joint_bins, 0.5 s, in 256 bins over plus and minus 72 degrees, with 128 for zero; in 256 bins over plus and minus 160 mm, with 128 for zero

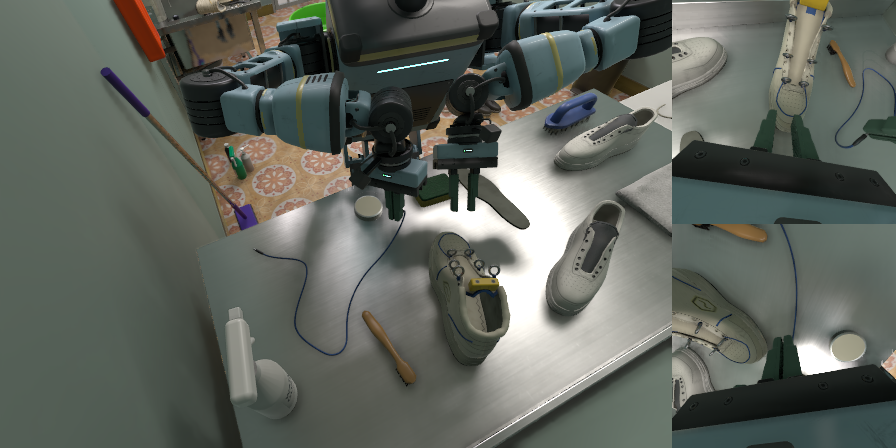R joints 135 36 -98 111 95 -82 -63, 490 -130 1030, 21 4 -98, -66 -73 -17, 2. L joints 138 19 -106 120 60 -73 -83, 502 5 1029, 66 -14 -73, -21 -98 -1, 22. Torso joints 416. Base. Camera 886 -278 1560, -60 4 -80, 17 98 -8

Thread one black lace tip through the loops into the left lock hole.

118 109 134 96 131 135 64 0 129 125 129 125 130 127 127 51 127 128 128 128
